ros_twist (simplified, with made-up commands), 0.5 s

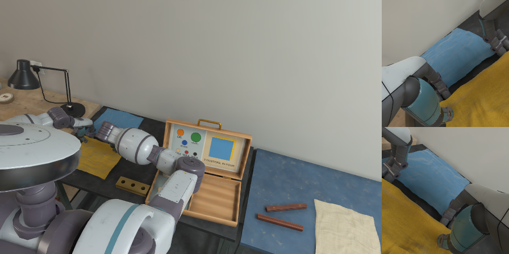R 723 190 23, -1 0 -100, 100 7 -1, 18, tips 21 38 153, 30 77 155, 6 77 154. L 735 376 24, 1 0 -100, -98 21 -1, 18, tips 21 -39 153, 30 -77 154, 6 -77 154. Base. Camera -163 -361 1096, 73 13 -67, 25 -97 8

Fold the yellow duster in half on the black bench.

right_twist: {linear: {x: 0.003, y: -0.001, z: 0.068}, angular: {x: 0.00, y: 0.00, z: 0.00}}
right_gripper: {position: 0.018}
right_thumb: {thumb_x: 0.000, thumb_y: 0.000, thumb_z: 0.000}
right_index: {index_x: 0.000, index_y: 0.000, index_z: 0.000}
right_middle: {middle_x: 0.000, middle_y: 0.000, middle_z: 0.000}
left_twist: {linear: {x: 0.000, y: -0.001, z: 0.068}, angular: {x: 0.00, y: 0.00, z: 0.00}}
left_gripper: {position: 0.018}
left_thumb: {thumb_x: 0.000, thumb_y: 0.000, thumb_z: 0.000}
left_index: {index_x: 0.000, index_y: 0.000, index_z: 0.000}
left_middle: {middle_x: 0.000, middle_y: 0.000, middle_z: 0.000}
cmd_vel: {linear: {x: 0.000, y: 0.000}, angular: {z: 0.000}}
